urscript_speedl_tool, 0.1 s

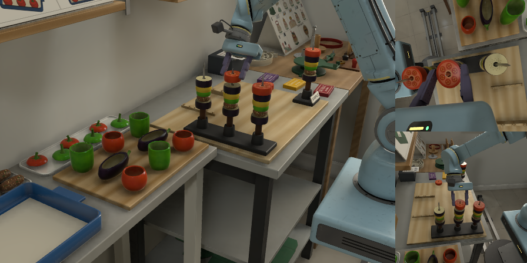R 86 422 1222, -32 79 -52, -85 0 53, 46. Camera 636, 1 45 90, 100 -2 0

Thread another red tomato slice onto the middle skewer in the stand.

speedl(in_tool([-0.024, 0.001, 0.033, 0.00, 0.00, 0.00]), a=5)
rq_move(97)
